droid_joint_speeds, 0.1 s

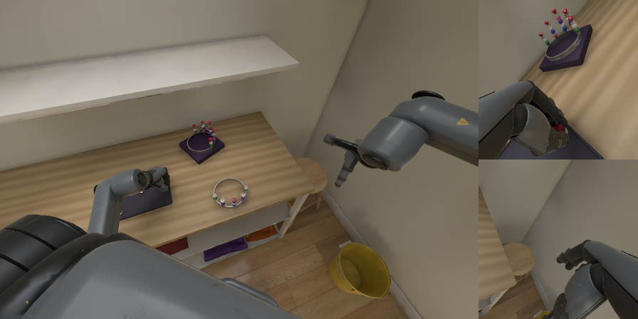R joints 70 71 -65 118 -125 81 -98, 520 -144 1073, 0 0 -100, 96 -28 0, 96, tips 17 -13 122, 29 106 123, 6 107 125, -18 107 121. L joints -24 9 34 108 -149 57 162, 376 459 832, -1 1 -100, -94 -35 1, 6, tips 15 -35 124, 24 -57 126, 6 -57 124, -13 -40 60. Torso joints 751. Camera 121 28 1500, 58 23 -78, 36 -93 0

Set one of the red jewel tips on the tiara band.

[0.01, 0.00, 0.00, 0.00, 0.01, 0.01, 0.00, 0.00, 0.000, 0.000, 0.000, 0.000, 0.000, 0.000, 0.000, 0.000, 0.000, 0.000, 0.000, 0.000, -0.10, -0.21, -0.49, 0.49, -0.31, 0.15, 0.03, 1.00, 0.001, -0.010, -0.010, 0.000, 0.000, 0.000, 0.000, 0.000, 0.000, 0.000, -0.010, -0.013, -0.004]
